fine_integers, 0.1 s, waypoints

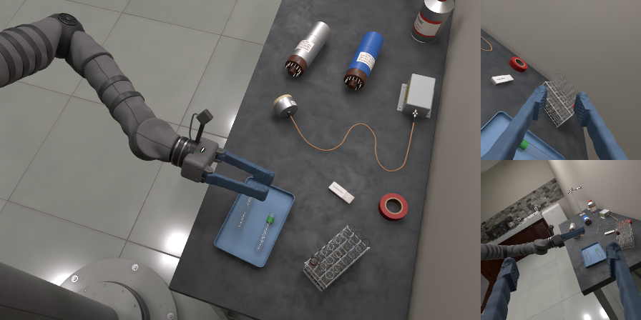R 348 -240 325, 38 92 -7, 86 -38 -34, 124. L 590 207 154, 93 -36 -13, -24 -82 52, 40. Camera 579 -127 939, -4 45 -89, 100 1 -4
34822,-23981,32544,-16354,-7282,-12048,12400,59045,20667,15429,19919,1826,15785,4001

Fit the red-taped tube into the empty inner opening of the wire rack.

34821,-24030,32535,-16349,-7272,-12056,12400,64679,8222,15929,25943,-535,15490,3000
